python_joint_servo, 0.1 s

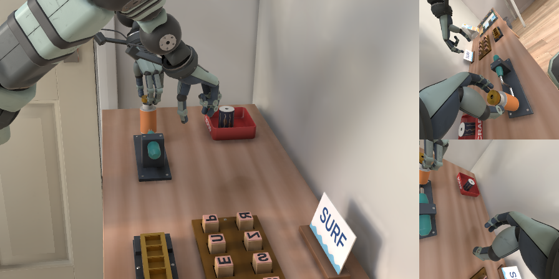R joints 150 43 41 131 48 5 -21, 456 -187 993, 0 0 -100, 98 18 0, 45, tips 13 10 104, 20 68 105, 5 68 105, -9 33 56. L joints 135 16 20 101 -15 -34 -77, 475 66 938, -1 0 -100, -2 100 0, 41, tips 13 -13 104, 20 -67 105, 5 -68 105, -8 -34 52. Torso joints 687. Base. Camera -70 -1038 1415, 50 75 -43, 84 -54 3
right.servo_j([2.620, 0.753, 0.720, 2.283, 0.843, 0.092, -0.359])
right.gripper.move(0.045)
right.move_thumb(0.013, 0.010, 0.104)
right.move_index(0.020, 0.068, 0.105)
right.move_middle(0.005, 0.068, 0.105)
right.move_ring(-0.009, 0.033, 0.056)
left.servo_j([2.355, 0.274, 0.345, 1.766, -0.261, -0.592, -1.345])
left.gripper.move(0.041)
left.move_thumb(0.013, -0.013, 0.104)
left.move_index(0.020, -0.067, 0.105)
left.move_middle(0.005, -0.068, 0.105)
left.move_ring(-0.008, -0.034, 0.052)
torso.move(0.687)
base.move(0.000, 0.000, 0.000)

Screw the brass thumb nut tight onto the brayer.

right.servo_j([2.617, 0.754, 0.718, 2.282, 0.842, 0.095, -0.361])
right.move_index(0.020, 0.067, 0.105)
right.move_middle(0.005, 0.067, 0.105)
right.move_ring(-0.009, 0.033, 0.055)
left.servo_j([2.451, 0.296, 0.390, 1.983, -0.069, -0.191, -0.992])
left.move_index(0.020, -0.066, 0.106)
left.move_middle(0.005, -0.066, 0.106)
left.move_ring(-0.008, -0.034, 0.055)
